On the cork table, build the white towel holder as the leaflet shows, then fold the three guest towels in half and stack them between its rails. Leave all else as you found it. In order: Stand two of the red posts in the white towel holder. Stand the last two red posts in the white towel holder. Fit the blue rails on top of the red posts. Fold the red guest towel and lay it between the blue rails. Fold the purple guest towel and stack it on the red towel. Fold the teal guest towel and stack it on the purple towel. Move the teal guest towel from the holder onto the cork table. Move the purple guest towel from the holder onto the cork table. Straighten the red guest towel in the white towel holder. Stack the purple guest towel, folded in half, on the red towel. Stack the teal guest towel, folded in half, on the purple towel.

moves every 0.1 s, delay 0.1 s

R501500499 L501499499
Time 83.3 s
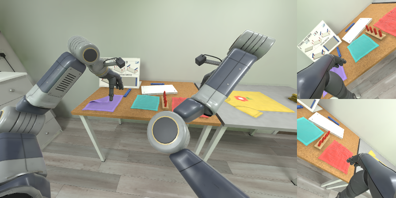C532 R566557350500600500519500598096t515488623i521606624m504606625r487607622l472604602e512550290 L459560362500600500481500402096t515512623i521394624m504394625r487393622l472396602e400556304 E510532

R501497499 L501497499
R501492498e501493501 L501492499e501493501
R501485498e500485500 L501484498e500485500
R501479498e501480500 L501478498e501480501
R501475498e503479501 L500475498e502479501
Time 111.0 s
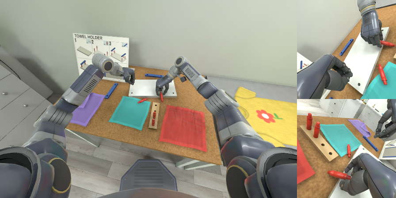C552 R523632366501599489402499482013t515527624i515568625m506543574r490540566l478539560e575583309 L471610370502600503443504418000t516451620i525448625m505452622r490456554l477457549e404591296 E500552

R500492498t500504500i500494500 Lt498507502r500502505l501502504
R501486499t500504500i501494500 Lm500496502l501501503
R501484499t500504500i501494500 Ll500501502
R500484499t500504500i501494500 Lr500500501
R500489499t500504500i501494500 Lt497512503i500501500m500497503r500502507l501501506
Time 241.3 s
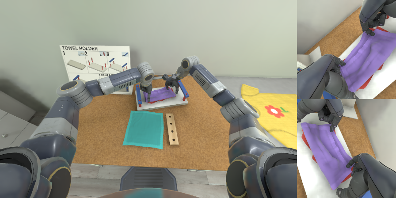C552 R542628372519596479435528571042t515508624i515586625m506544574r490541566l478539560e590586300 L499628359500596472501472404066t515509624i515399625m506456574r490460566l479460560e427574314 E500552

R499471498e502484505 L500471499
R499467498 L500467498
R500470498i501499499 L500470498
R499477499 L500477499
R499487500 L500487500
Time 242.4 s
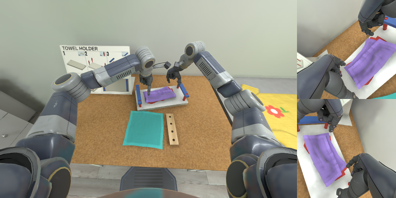C552 R542612372519596479435528571042t515508624i515586625m506544574r490541566l478539560e590577303 L500611358500596472501472404065t515509624i515400626m506456574r490460566l479460560e428566315 E500552

R497514505
R495521508
R495524511
R496522508
R498517504
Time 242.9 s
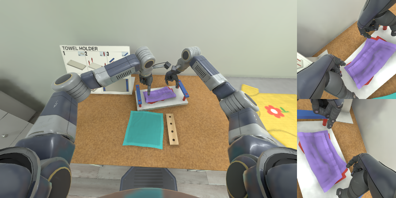C552 R540621376519596479435528571042t515508624i515586625m506544574r490541566l478539560e586580304 L500611359500596472501472404065t515509624i515400626m506456574r490460566l479460560e428566315 E500552

R499513501
R499512500e498503500
R499512500e499502500 Le501496500
R501510499
R503505495
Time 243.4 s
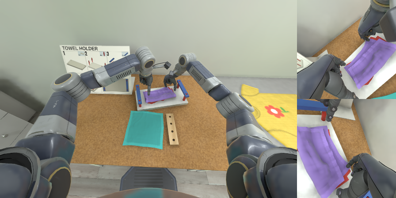C552 R539629377519596479435528571042t515508624i515586625m506544574r490541566l478539560e585583304 L500611358500596472500472404065t515509624i515400626m506456574r490460566l479460560e428565315 E500552

R505501492
R507499491
R507499491
R507499491
R506498492i500500501
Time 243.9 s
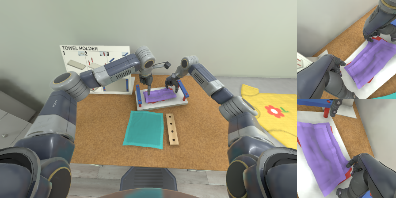C552 R542630374519596480435528571043t515508624i515586625m506544574r490541566l478539560e588585301 L500611359500596472501472404065t515509624i515400626m506456574r490460566l479460560e428565315 E500552

R504493495
R501486497
R500480499
R500477499
R499480499
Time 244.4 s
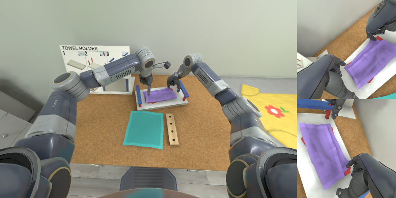C552 R544625372519596479435528571043t515508624i515587626m506544574r490541566l478539560e591584300 L500611359500596472501472404065t515509624i515400626m506456574r490460566l479460560e428565315 E500552

R499485499
R499491499
hold
hold
hold
R502501491
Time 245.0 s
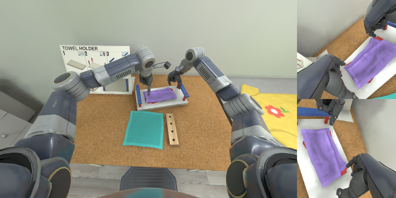C552 R544618372519596479435528571043t515508624i515586626m506544574r490541566l478539560e591581301 L500611359500596472501472404065t515509624i515400626m506456574r490460566l479460560e428565315 E500552

R504503482e512506489
R507504473e517509483
R509504469e517512480
R508505472e514512482
R505507479
